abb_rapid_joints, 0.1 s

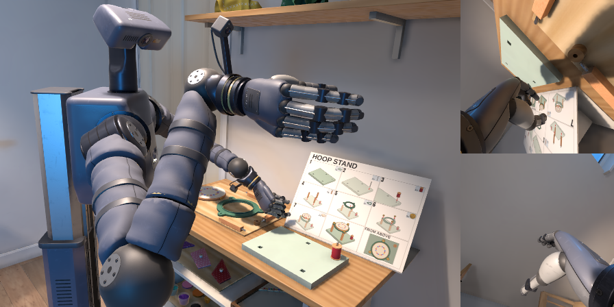R joints 33 66 14 142 14 -108 135, 428 -469 555, 99 -13 0, -13 -99 -7, 96, tips 15 -12 123, 21 106 124, 4 106 125, -13 107 122, -28 104 102. L joints 46 56 -73 116 20 -38 -59, 561 175 99, 95 10 -30, 9 82 57, 20, tips 15 -23 125, 15 -71 125, 7 -44 74, -10 -40 66, -22 -39 59. Torso joints 716. Base. Camera 227 -932 600, 11 96 -26, 99 -10 4
T_ROB_R: MoveAbsJ [33.4,65.8,14.3,141.6,14.4,-108.0,135.3], vmax, fine, tool0;
T_ROB_R: g_MoveTo 96.0;
T_ROB_R: Set_thumb [14.9,-12.0,123.1];
T_ROB_R: Set_index [21.1,105.7,124.2];
T_ROB_R: Set_middle [3.9,106.4,125.3];
T_ROB_R: Set_ring [-12.6,106.7,121.6];
T_ROB_R: Set_little [-28.2,104.4,102.2];
T_ROB_L: MoveAbsJ [45.6,55.5,-73.1,116.4,19.6,-38.3,-59.1], vmax, fine, tool0;
T_ROB_L: g_MoveTo 19.8;
T_ROB_L: Set_thumb [14.6,-22.6,124.6];
T_ROB_L: Set_index [14.9,-71.4,125.3];
T_ROB_L: Set_middle [6.6,-43.6,74.0];
T_ROB_L: Set_ring [-9.9,-40.2,65.8];
T_ROB_L: Set_little [-21.6,-39.4,59.5];
Set_torso [716.4];
Set_base [0.0,0.0,0.0];

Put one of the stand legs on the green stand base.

T_ROB_L: MoveAbsJ [42.5,56.6,-68.4,117.7,21.8,-40.6,-49.0], vmax, fine, tool0;
T_ROB_L: g_MoveTo 20.3;
T_ROB_L: Set_thumb [14.8,-22.5,124.6];
T_ROB_L: Set_index [14.9,-71.4,125.2];
T_ROB_L: Set_middle [6.5,-43.7,74.2];
T_ROB_L: Set_ring [-10.1,-40.2,65.4];
T_ROB_L: Set_little [-20.9,-39.4,59.0];
